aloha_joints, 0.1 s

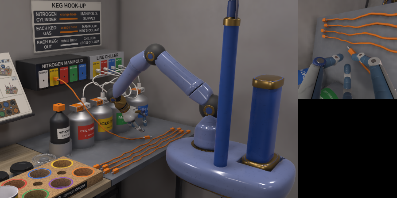R joints -11 47 -7 94 -33 66 -41, 497 -95 69, -26 -60 -76, 28 71 -65, 24, tips 0 -20 147, 18 10 146, -17 10 147. Torso joints 581. Base. Camera -568 1346 702, 56 -79 -26, -81 -58 2
[-0.194, 0.818, -0.119, 1.634, -0.577, 1.143, -0.720, 0.17, 0.000, -0.020, 0.147, 0.018, 0.010, 0.146, -0.017, 0.010, 0.147, 0.581, 0.000, 0.000, 0.000]

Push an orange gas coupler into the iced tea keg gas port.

[-0.194, 0.830, -0.123, 1.623, -0.573, 1.152, -0.709, 0.17, 0.000, -0.020, 0.146, 0.018, 0.010, 0.146, -0.017, 0.010, 0.147, 0.581, 0.000, 0.000, 0.000]
